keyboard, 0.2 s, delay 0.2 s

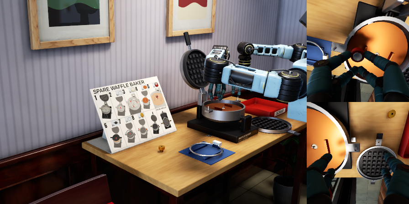R 473 469 1845, 1 100 -1, 71 0 70, 104, tips 18 -60 131, 19 60 131, -19 60 131, -19 -60 131. L 318 470 1720, 0 100 1, 53 -1 85, 22, tips 18 19 131, 19 -20 130, -19 -5 130, -19 6 130. Base. Camera 664, 0 28 96, 100 -1 0

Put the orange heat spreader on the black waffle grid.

R> a33 f3 s22 x1 L> a39 f8 s23 q7 x15 thumb 0 4 2 index 0 -6 3 middle 0 -5 4 ring 0 5 4
